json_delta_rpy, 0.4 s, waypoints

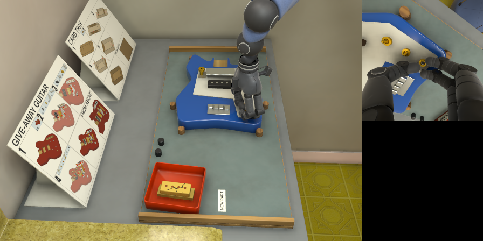R 672 -207 62, -1 0 -100, -67 74 1, 4, tips 0 -16 158, 15 15 161, -15 6 158. Base. Camera 490 762 911, 29 -68 -67, -93 -35 -5

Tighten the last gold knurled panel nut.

{"arm": {"position": {"x": -0.4, "y": 0.8, "z": -1.2}, "rotation": {"roll": -0.2, "pitch": 0.0, "yaw": 1.3}, "grip": 0.08, "thumb": {"thumb_x": 0.0, "thumb_y": -4.7, "thumb_z": 0.1}, "index": {"index_x": 0.0, "index_y": 4.5, "index_z": -0.1}, "middle": {"middle_x": 0.0, "middle_y": 5.4, "middle_z": 0.6}}}
